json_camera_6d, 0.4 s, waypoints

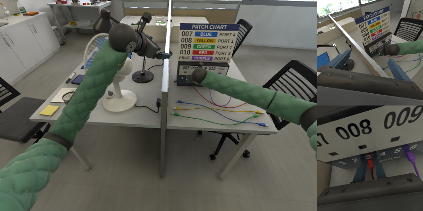R 234 -165 1001, 6 -3 100, 100 5 -6, 26. L 0 -251 629, 53 -21 82, 65 72 -24, 110. Base. Camera 626, 0 -72 -69
{"right": {"position": [0.234, -0.165, 1.001], "rotation": [0.047, -0.998, -0.031, 0.997, 0.049, -0.056], "gripper": 0.026}, "left": {"position": [0.000, -0.251, 0.629], "rotation": [0.541, -0.662, -0.519, 0.652, 0.719, -0.238], "gripper": 0.110}, "base": [0.000, 0.000, 0.000]}

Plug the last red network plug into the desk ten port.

{"right": {"position": [0.256, -0.160, 0.907], "rotation": [0.121, -0.992, -0.040, 0.983, 0.126, -0.133], "gripper": 0.026}, "left": {"position": [0.000, -0.251, 0.627], "rotation": [0.541, -0.662, -0.519, 0.652, 0.720, -0.237], "gripper": 0.110}, "base": [0.000, 0.000, 0.000]}
